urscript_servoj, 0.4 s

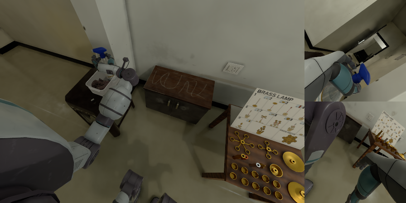R joints -32 17 3 117 -9 -12 26, 107 -302 341, 1 0 -100, 100 0 1, 119, tips 21 -14 152, 30 130 154, 6 130 155. L joints 38 17 6 103 107 88 -16, 625 625 740, 60 80 0, 80 -60 -1, 42, tips 21 -30 153, 30 -104 155, 6 -80 155. Torso joints 279. Base. Head 30 58. Camera 238 34 1213, 46 26 -85, 50 -87 0
servoj([-0.5636, 0.2983, 0.0478, 2.0345, -0.1649, -0.2019, 0.4606]) # right
rq_move(0) # right
set_thumb([0.021, -0.014, 0.152]) # right
set_index([0.030, 0.130, 0.154]) # right
set_middle([0.006, 0.130, 0.155]) # right
servoj([0.6691, 0.2937, 0.1006, 1.7902, 1.8719, 1.5427, -0.2797]) # left
rq_move(165) # left
set_thumb([0.021, -0.030, 0.153]) # left
set_index([0.030, -0.104, 0.155]) # left
set_middle([0.006, -0.080, 0.155]) # left
set_torso([0.279])
set_base([0.000, 0.000, 0.0000])
set_head([0.5237, 1.0140])

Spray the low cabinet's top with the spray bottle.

rq_move(203) # left
set_thumb([0.022, -0.037, 0.152]) # left
set_index([0.030, -0.098, 0.154]) # left
set_middle([0.006, -0.074, 0.153]) # left
set_head([0.5219, 1.0142])
